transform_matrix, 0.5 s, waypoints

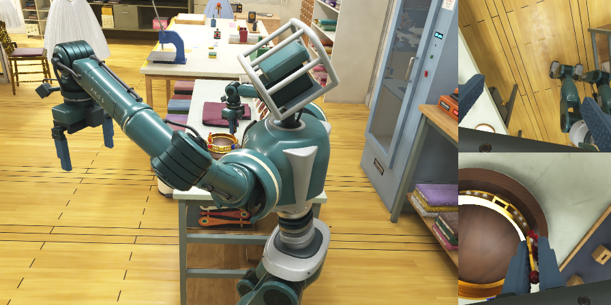R 460 -529 95, -2 -5 -100, -26 -96 6, 9. L 328 433 458, 0 0 -100, 0 -100 0, 110. Base. Camera -269 930 870, 40 -78 -48, -88 -48 5
right matrix: 0.965 -0.263 -0.023 0.460 -0.263 -0.963 -0.052 -0.529 -0.008 0.056 -0.998 0.095; gripper: 0.009
left matrix: 1.000 0.001 0.001 0.328 0.001 -1.000 -0.001 0.433 0.001 0.001 -1.000 0.458; gripper: 0.110
base: 0.000 0.000 0.000

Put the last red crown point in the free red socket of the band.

right matrix: 0.965 -0.263 -0.022 0.460 -0.264 -0.963 -0.051 -0.529 -0.008 0.055 -0.998 0.091; gripper: 0.030
